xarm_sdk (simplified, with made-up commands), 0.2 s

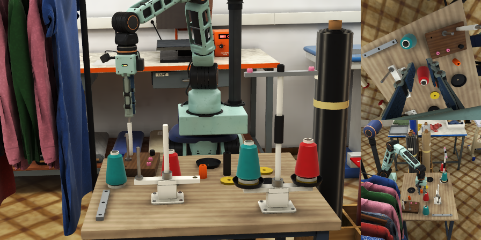R 415 -268 250, 1 0 -100, -99 13 -1, 32. Base. Camera 2078 -131 656, -97 2 -26, 2 100 -2
arm.set_servo_cartesian([414.7, -267.9, 250.3, -179.6, 0.3, -97.2])
arm.set_gripper_position(197)
base.move(0.0, 0.0, 0.0)

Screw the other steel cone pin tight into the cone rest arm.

arm.set_servo_cartesian([383.3, -273.7, 242.3, -180.1, 0.4, -87.7])
base.move(-0.1, 0.0, 0.0)
